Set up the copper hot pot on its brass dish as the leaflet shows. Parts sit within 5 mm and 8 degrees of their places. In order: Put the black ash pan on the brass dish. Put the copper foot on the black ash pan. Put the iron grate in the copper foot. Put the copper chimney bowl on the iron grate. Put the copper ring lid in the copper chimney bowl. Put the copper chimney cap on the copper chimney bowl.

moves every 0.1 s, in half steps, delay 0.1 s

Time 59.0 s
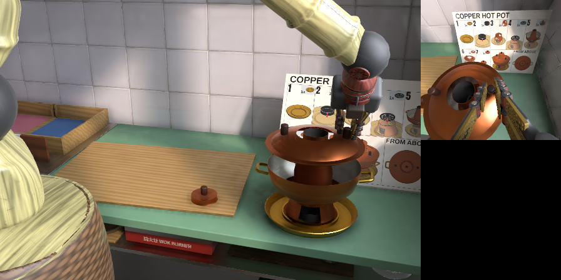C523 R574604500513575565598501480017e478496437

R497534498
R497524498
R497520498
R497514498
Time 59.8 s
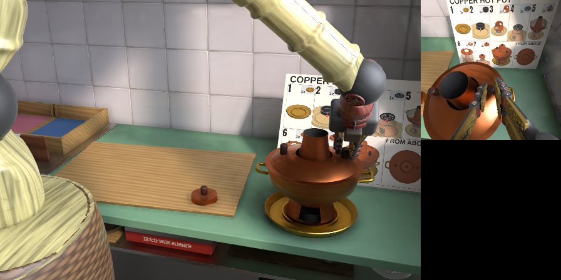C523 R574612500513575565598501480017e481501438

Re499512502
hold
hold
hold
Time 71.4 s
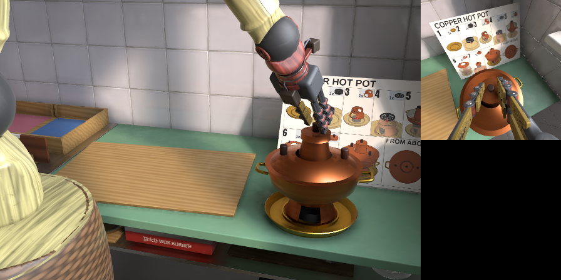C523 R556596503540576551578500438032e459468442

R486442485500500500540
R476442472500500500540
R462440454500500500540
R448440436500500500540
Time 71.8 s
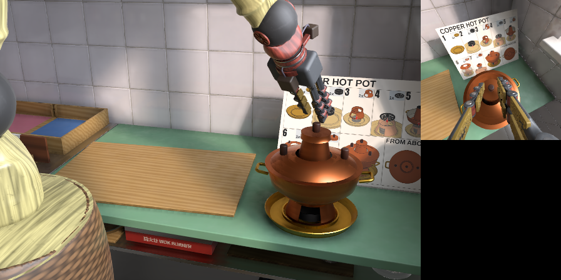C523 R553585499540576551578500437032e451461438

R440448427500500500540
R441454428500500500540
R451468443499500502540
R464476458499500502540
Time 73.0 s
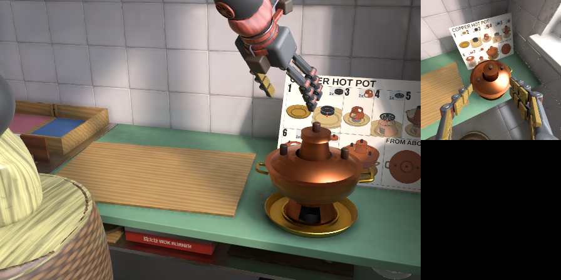C523 R537573480540576551578500438090e433452428

hold
hold
hold
hold
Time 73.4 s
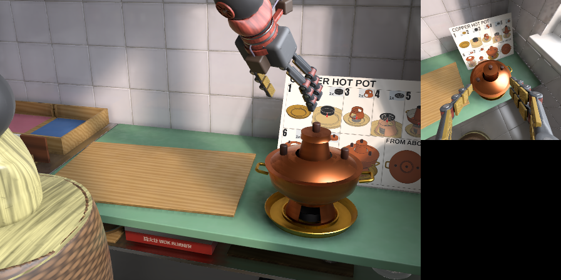C523 R537573480540576551578500438090e433452428

hold
hold
hold
hold
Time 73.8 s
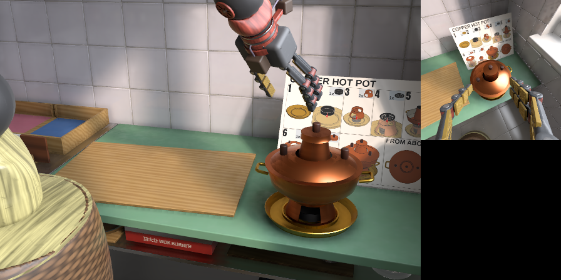C523 R537573480540576551578500438090e433452428

done
